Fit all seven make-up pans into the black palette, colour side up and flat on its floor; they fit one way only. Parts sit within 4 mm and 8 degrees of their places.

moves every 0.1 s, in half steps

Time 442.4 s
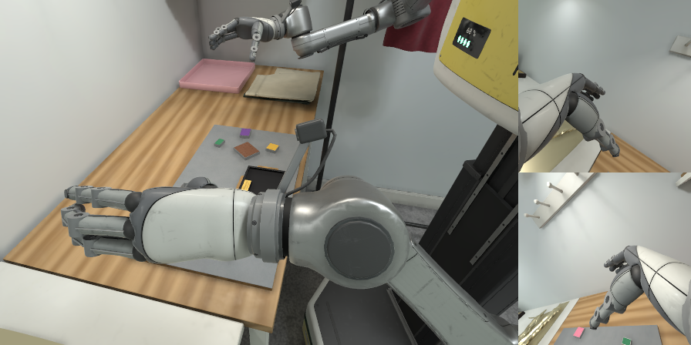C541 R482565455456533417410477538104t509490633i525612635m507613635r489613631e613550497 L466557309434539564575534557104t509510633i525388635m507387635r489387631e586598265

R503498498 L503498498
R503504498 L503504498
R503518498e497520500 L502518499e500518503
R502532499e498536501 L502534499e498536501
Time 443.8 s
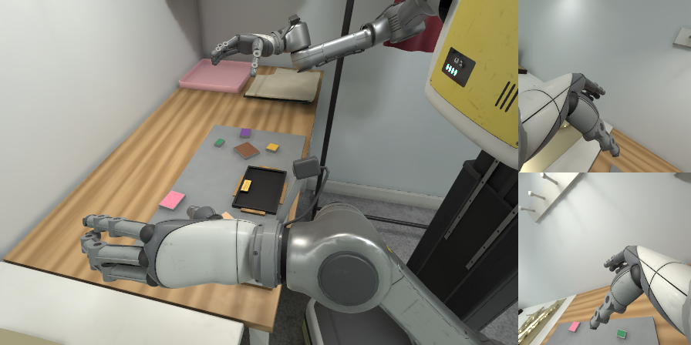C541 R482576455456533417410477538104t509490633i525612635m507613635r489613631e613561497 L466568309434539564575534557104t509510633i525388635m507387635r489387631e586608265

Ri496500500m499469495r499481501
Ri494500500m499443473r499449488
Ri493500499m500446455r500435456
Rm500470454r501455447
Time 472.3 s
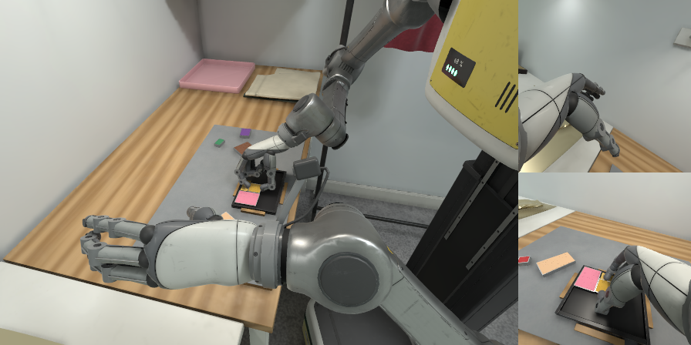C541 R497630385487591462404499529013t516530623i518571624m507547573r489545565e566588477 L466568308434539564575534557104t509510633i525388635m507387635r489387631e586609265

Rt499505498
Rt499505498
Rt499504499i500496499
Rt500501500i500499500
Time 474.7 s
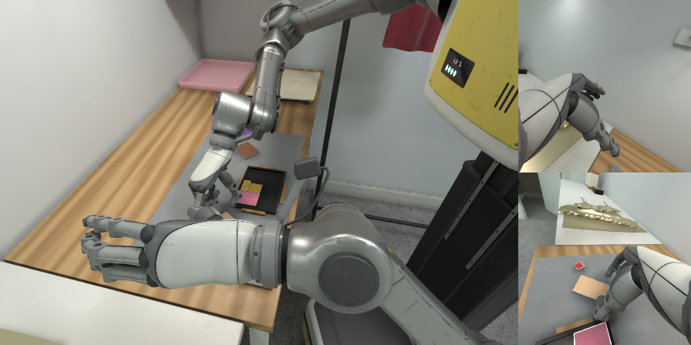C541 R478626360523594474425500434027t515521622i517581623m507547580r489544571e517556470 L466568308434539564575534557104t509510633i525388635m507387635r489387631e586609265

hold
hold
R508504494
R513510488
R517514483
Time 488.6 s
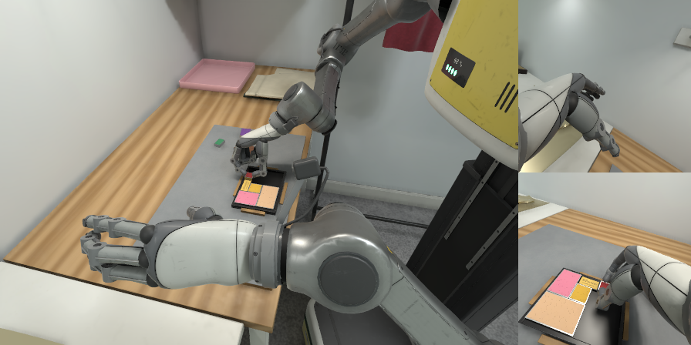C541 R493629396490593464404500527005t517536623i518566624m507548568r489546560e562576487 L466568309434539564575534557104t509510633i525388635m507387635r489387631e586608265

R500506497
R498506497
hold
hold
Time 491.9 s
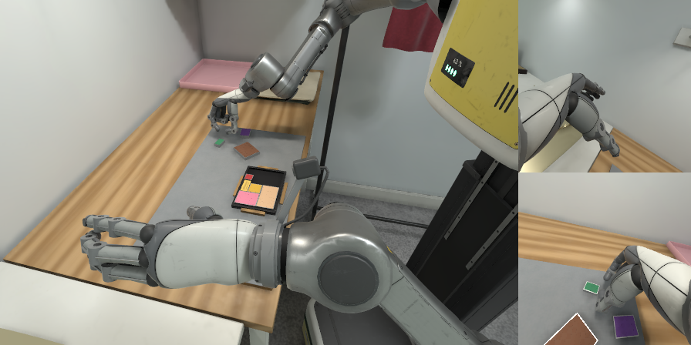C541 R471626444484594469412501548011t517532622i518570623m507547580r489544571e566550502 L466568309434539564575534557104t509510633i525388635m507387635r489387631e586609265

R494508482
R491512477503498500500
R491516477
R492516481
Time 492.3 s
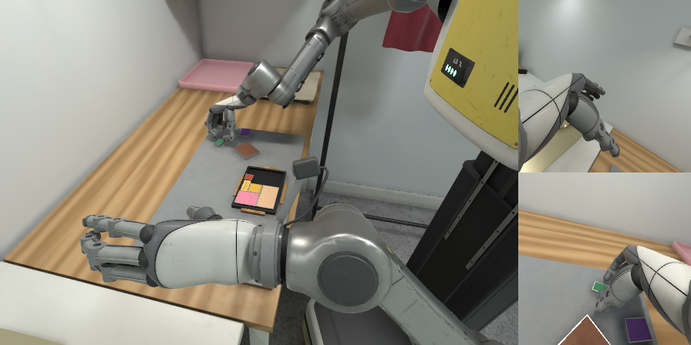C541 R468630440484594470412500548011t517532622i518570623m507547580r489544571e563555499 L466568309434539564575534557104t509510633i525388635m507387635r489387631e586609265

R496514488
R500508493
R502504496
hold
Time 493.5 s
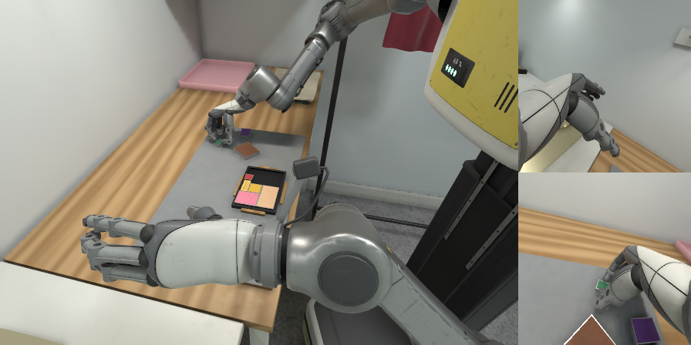C541 R468632439484594470412500548006t517535622i519566624m507547580r489544571e563558498 L466568309434539564575534557104t509510633i525388635m507387635r489387631e586609265

Rt500502499i500499499
Rt500505498i500496498m500500498r500500499
Rt501507497i501494497m500500496r500500497
Rt501507498
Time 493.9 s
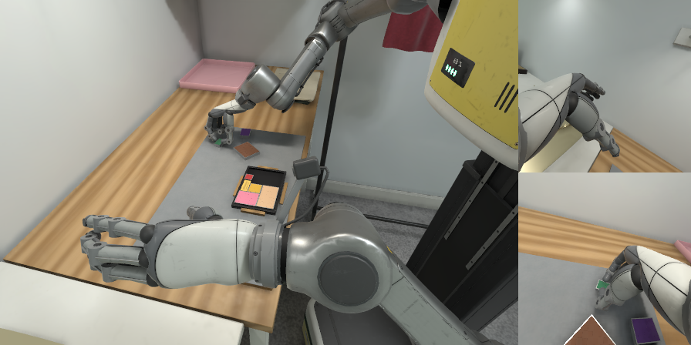C541 R468632439484594470412500548005t517535622i519566624m507547577r489544569e563558498 L466568309434539564575534557104t509510633i525388635m507387635r489387631e586609265

R502492499t501507498i501493497m500500497r500500497
R502482499t501507498m500500497r500500497
R507472490500498500500t501507498m500500497r500500497
R517466476500496500500m500500497r500501497
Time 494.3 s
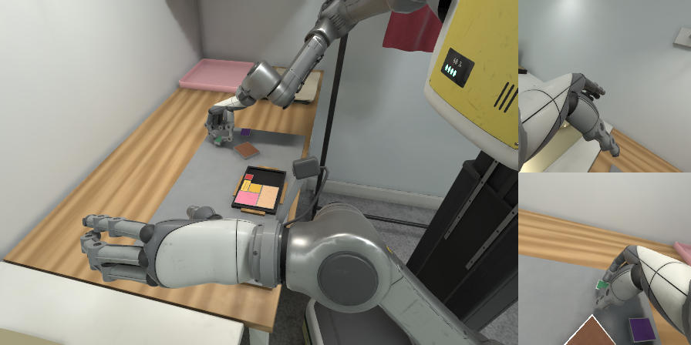C541 R469628438484594470412500547005t517535622i519566624m507547574r489544565e562557498 L466568309434539564575534557104t509510633i525388635m507387635r489387631e586609265

R530470456500492500500m500500497r500501497e495490504
R540482436500488500500t501506498i501494498m500500497r500501497e495506496
R548490423500486500500i501495498m500500497e497522490
R551494421500488500500i501494498m500501497r500501498e498532484
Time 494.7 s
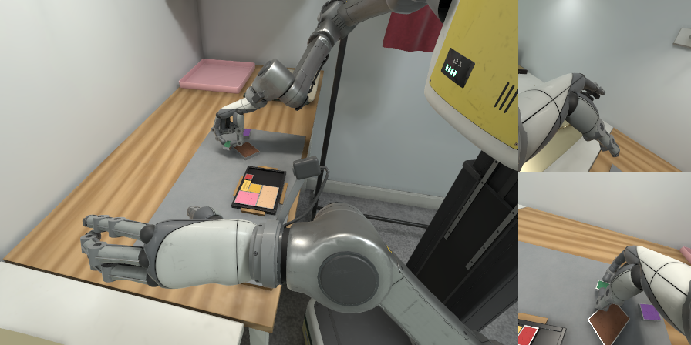C541 R478625424486594469408500539005t517535622i519566624m507547570r489545562e562558498 L466568309434539564575534557104t509510633i525388635m507387635r489387631e586609265

R551498421500488500500e496538481
R553500420500488500500t501507498r500501499e495542476
R551500421500490500500t501506498r500501499e493544473
R550500422499490498500t500504498i500496498r500501500
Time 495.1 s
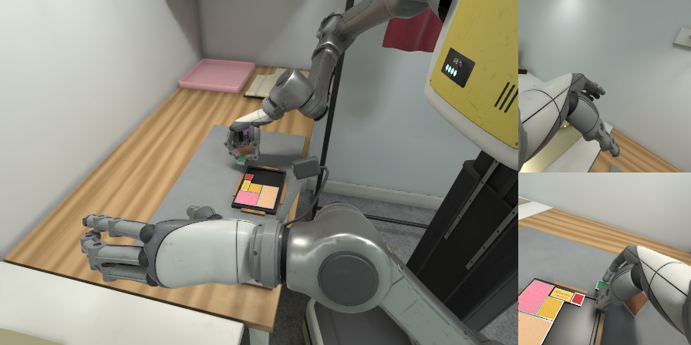C541 R489625406489594468405499532006t517535622i519566624m507548568r489546560e562567493 L466568309434539564575534557104t509510633i525388635m507387635r489387631e586609265

R547500429499490498500t500503499i500497499m500500502r500499502
R539500442m500499503r500499503
R530502456500496500500m500499504r500499503
R521504470
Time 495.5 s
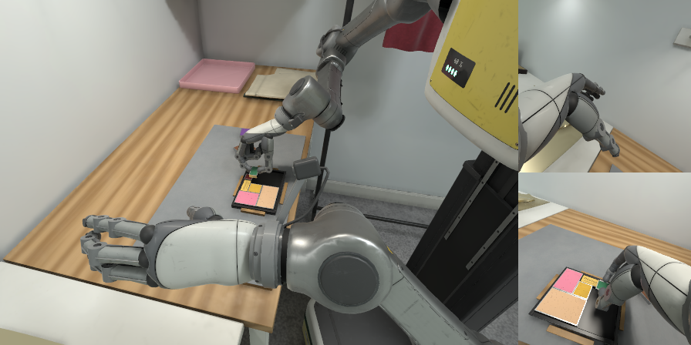C541 R497625395490594468404499528005t517535622i518566624m507547572r489545564e561576486 L466568308434539564575534557104t509510633i525388635m507387635r489387631e586609265

R512506482499498498500
R505508494
R502506499
hold
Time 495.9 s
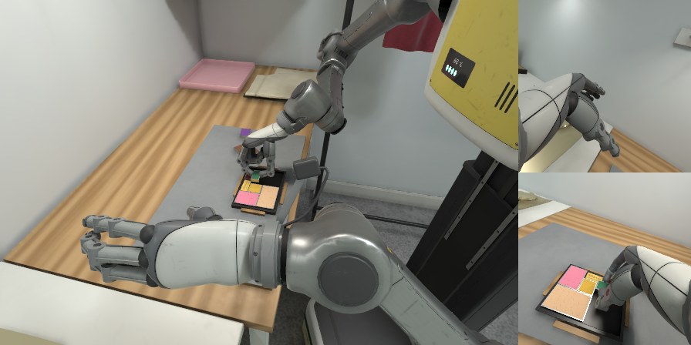C541 R497627393491594467404500527005t517535622i518566624m507547572r489545564e562578484 L466568309434539564575534557104t509510633i525388635m507387635r489387631e586609265

hold
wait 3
R503498500500500503500
R503500500496500505500
R503500500492500506500e511494509
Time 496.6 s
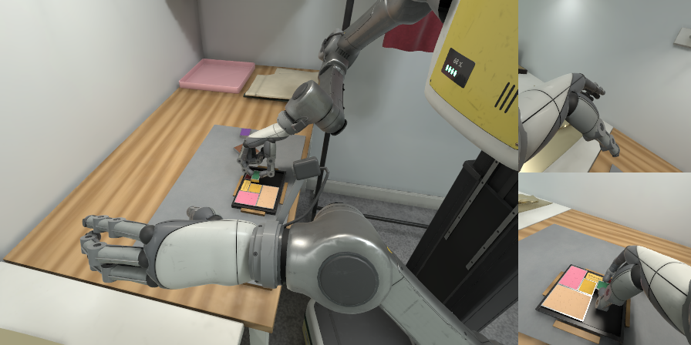C541 R497627393489593465404499527005t517535622i518566624m507547572r489545564e563579485 L466568309434539564575534557104t509510633i525388635m507387635r489387631e586609265

R504500502492500506500
R504502502492500506500
R503502500492500506500
R503502500494500505500
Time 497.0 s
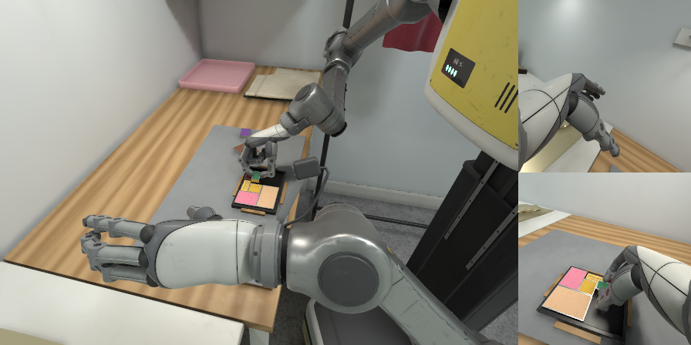C541 R498628394485590460404496527005t517535622i518566624m507547572r489545564e567578487 L466568309434539564575534557104t509510633i525388635m507387635r489387631e586609265

R503504500
R502504499
R502502496
R500502497
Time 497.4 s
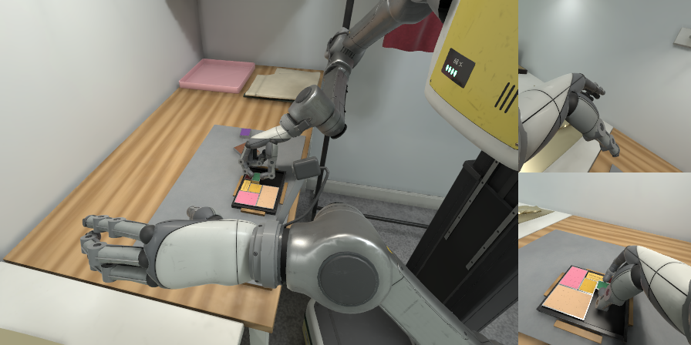C541 R498629393485590459404496527005t517535622i518566624m507547572r489545564e568578487 L466568309434539564575534557104t509510633i525388635m507387635r489387631e586609265

R499504498
R499504498
R499504498
hold
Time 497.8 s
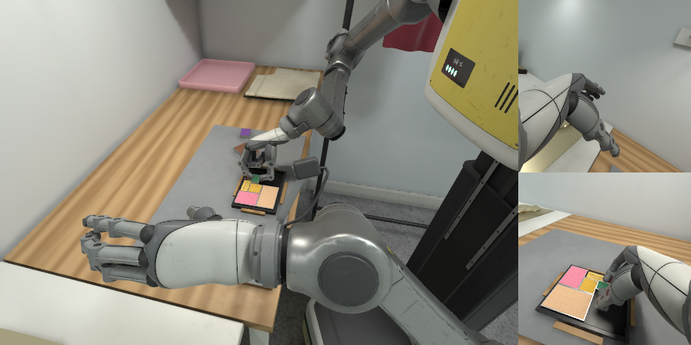C541 R497630393485590459404496527005t517535622i518566624m507547572r489545564e568579486 L466568309434539564575534557104t509510633i525388635m507387635r489387631e586609265

R500500500
hold
hold
hold
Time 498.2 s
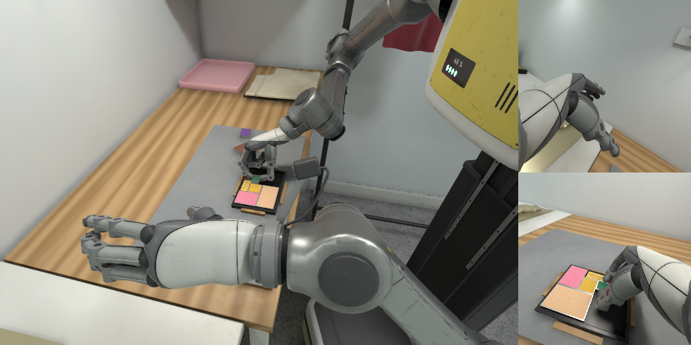C541 R497630393485590459404496527006t517535622i518566624m507547572r489545564e568579486 L466568309434539564575534557104t509510633i525388635m507387635r489387631e586609265

hold
R502498499t500502499i500499499
R502496499t500501500i500501500
R502492499t500499500
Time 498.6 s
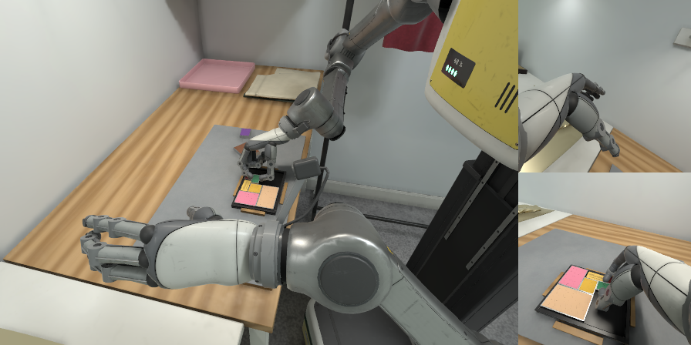C541 R497630393485590459404496527006t517535622i518566624m507547572r489545564e568579486 L466568309434539564575534557104t509510633i525388635m507387635r489387631e586609265

R501486502i500501500
R501476514t500498500i500502500
R498472531502498499500t499495500i499505500m500500504r500499503
R494478556503494498500t499492500i499508500m500500506r500499505e497432547
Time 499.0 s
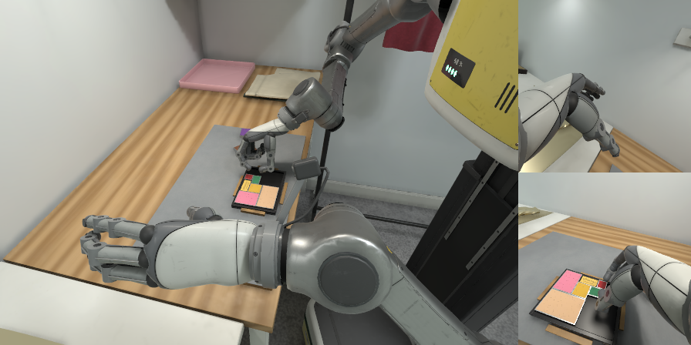C541 R496625398486590459403497526011t516531622i518570624m507547575r489545566e568575489 L466568308434539564575534557104t509510633i525388635m507387635r489387631e586609265

R491486580505494496500r500499505e504412556
R490492596505494496500m500500503r500499504e513402555
R488494603506494498500m500500502e519400550
R487496605506494498500e519404540
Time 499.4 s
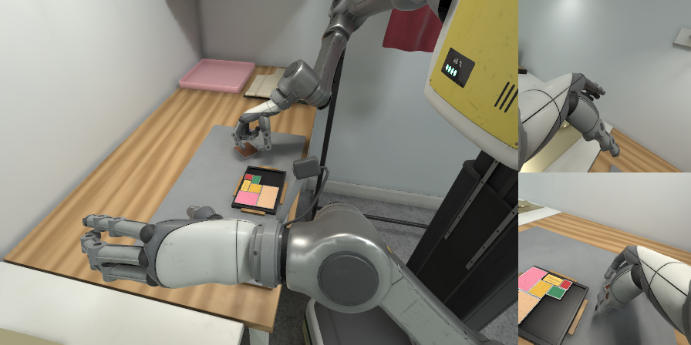C541 R493624420490592463402498521019t516526622i517575624m507547579r489543571e571553502 L466568309434539564575534557104t509510633i525388635m507387635r489387631e586609265

R489498604505496496500r500500501e519410533
R489498604505496496500e518418524
R488498603506496498500e514430517
R489500594504496499500e514442512
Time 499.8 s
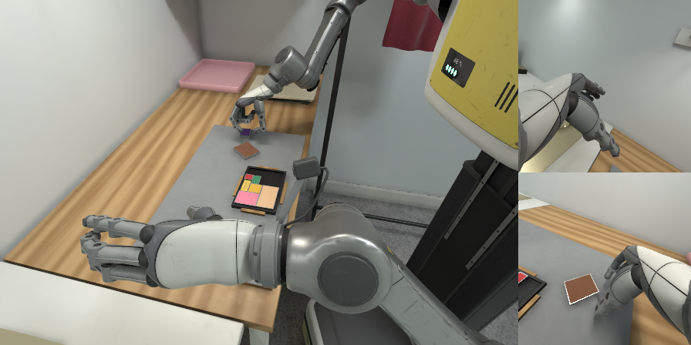C541 R491624443493594466402499518019t516526622i517575624m507547580r489543571e575535507 L466569309434539564575534557104t509510633i525388635m507387635r489387631e586609265

R492502585504496499500
R493502569
R495504551
R499504530
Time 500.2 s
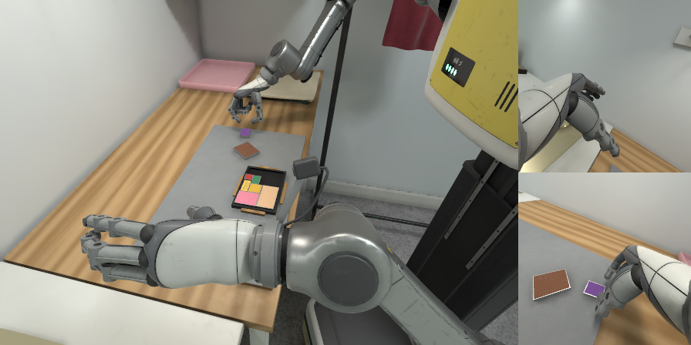C541 R489625457494594467401500516019t516526622i517575624m507547580r489543571e577528509 L466568309434539564575534557104t509510633i525388635m507387635r489387631e586608265

R502504513
R501502504
hold
hold
